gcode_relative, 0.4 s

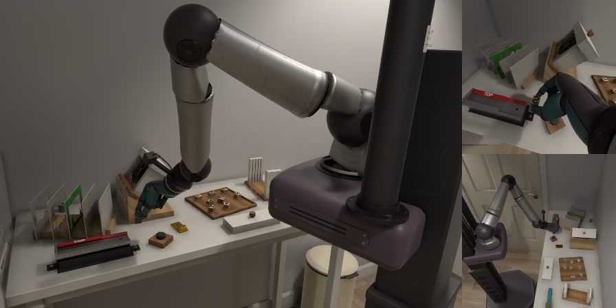R 534 219 90, 20 50 -84, 93 -37 0, 7, tips 15 32 124, 16 63 125, 6 45 63, -10 43 56, -22 41 51. Base. Camera -237 653 533, 67 -68 -29, -70 -71 4

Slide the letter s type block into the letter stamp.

G91 G1 X2.1 Y42.7 Z-4.4 A0.1 B0.1 C3.2 S0.0
